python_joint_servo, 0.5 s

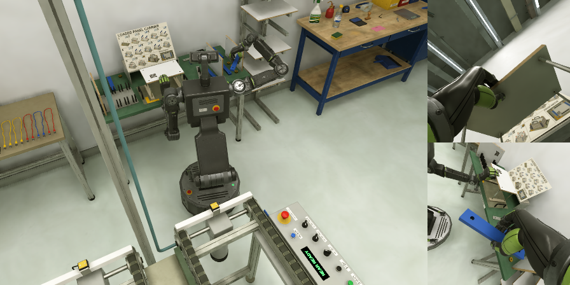R joints 126 79 -90 114 127 -84 -21, 342 -276 1166, 1 1 -100, 43 90 1, 25, tips 15 26 124, 21 66 125, 4 66 125, -13 65 122, -27 63 109. L joints -7 5 3 105 1 45 -12, 475 246 1021, 94 14 30, 26 23 -94, 5, tips 16 -39 124, 20 -60 126, 4 -58 126, -12 -55 121, -26 -57 109. Torso joints 406. Base. Camera -1589 242 2442, 67 -12 -73, -19 -98 -1
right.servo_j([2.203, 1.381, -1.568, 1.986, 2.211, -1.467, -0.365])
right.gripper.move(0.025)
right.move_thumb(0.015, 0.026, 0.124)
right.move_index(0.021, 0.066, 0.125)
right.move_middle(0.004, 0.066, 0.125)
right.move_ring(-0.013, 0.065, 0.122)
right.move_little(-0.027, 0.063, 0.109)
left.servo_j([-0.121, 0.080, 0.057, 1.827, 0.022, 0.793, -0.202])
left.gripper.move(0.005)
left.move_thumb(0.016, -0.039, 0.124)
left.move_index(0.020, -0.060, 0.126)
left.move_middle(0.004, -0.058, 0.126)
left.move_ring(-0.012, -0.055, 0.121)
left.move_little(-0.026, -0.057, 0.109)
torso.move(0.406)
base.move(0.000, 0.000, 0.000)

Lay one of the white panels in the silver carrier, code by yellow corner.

right.gripper.move(0.010)
right.move_thumb(0.016, 0.050, 0.116)
right.move_index(0.021, 0.054, 0.121)
right.move_middle(0.005, 0.060, 0.123)
right.move_ring(-0.013, 0.060, 0.120)
left.servo_j([-0.138, 0.148, 0.017, 1.831, 0.101, 0.782, -0.276])
left.gripper.move(0.000)
left.move_thumb(0.012, -0.076, 0.102)
left.move_index(0.019, -0.032, 0.112)
left.move_middle(0.005, -0.047, 0.120)
left.move_ring(-0.011, -0.048, 0.118)
left.move_little(-0.024, -0.054, 0.108)
